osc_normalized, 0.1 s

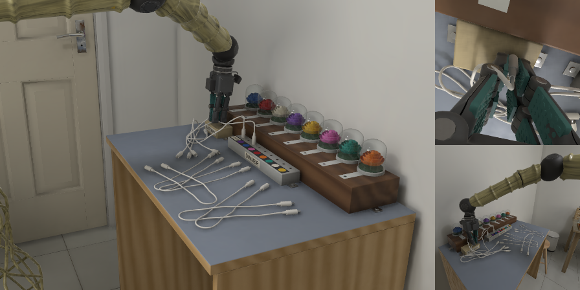R 842 199 66, -9 -2 -100, 21 -98 0, 11. Base. Camera 460 -1414 591, 22 91 -35, 97 -23 1

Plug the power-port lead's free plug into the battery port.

[-0.002, -0.001, -0.007, 0.000, 0.000, 0.000, 1.00, 0.000, 0.000, 0.000]
